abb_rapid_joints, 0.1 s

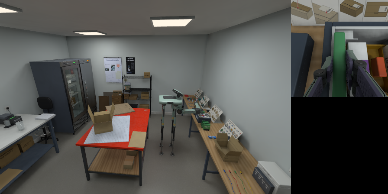R joints 37 105 -78 121 -107 90 86, 729 174 963, 59 0 -81, -2 -100 -1, 22. Torso joints 617. Base. Camera -295 -2616 2255, -8 94 -33, 100 8 0
MoveAbsJ [36.9,104.6,-77.9,120.7,-107.4,89.9,86.3], vmax, fine, tool0;
g_MoveTo 21.5;
Set_torso [617.1];
Set_base [0.0,0.0,0.0];

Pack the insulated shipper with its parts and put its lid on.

MoveAbsJ [36.9,104.1,-78.9,121.3,-108.3,89.5,86.9], vmax, fine, tool0;
g_MoveTo 10.2;
